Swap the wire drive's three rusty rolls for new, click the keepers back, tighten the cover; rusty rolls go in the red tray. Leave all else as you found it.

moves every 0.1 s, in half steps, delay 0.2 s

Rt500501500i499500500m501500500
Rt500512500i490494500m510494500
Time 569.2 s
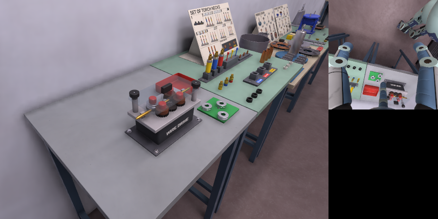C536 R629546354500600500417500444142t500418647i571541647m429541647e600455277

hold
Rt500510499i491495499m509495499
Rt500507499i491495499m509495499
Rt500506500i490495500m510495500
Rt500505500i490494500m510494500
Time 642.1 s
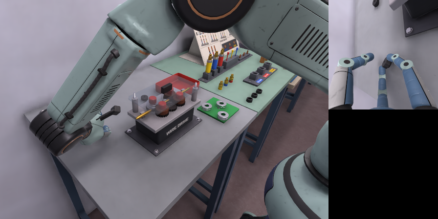C536 R452604370498558581502581442034t500467647i518507652m480508652e516504326

R501510494533500501500
R501504498513500502500
hold
hold
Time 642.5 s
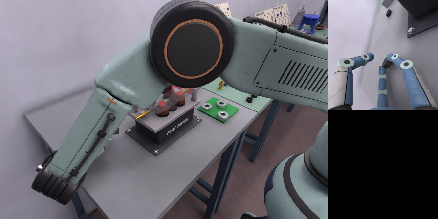C536 R452606369498531595501595469034t500467647i518507652m480508652e510520319

R500502500
R500506500
R500510500501498498500
R500510500
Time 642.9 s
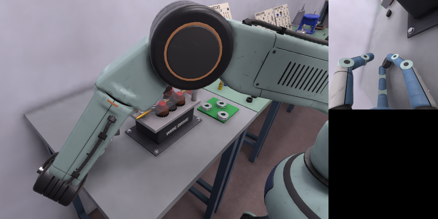C536 R452606369498531595500595469034t500467647i518507652m480508652e509521319

R500506500
hold
hold
Ri500501500m500502500
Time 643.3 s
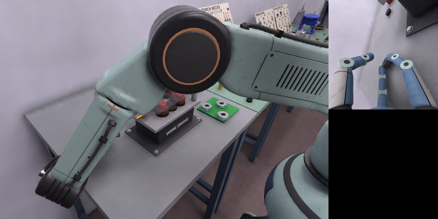C536 R452608369497530595501595470034t500467647i518507652m480508652e509522319

Ri508506499m492506499
Rm493506499
Ri508506498m492506498
Ri506504498m495504498
Ri503503498m498503497
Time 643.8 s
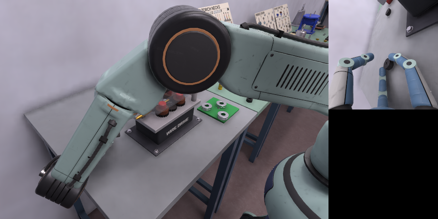C536 R452608369497530595501595470042t500467647i523511651m475512651e509522319

Ri501502498
Ri500501498m500501498
hold
hold
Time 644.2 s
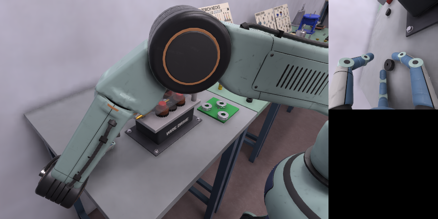C536 R452608369497530595501595470050t500467647i528515648m471516648e509522319

hold
R500474500498500499500
R499450502494500499500
R499456506471502499500
R499476511445502498500
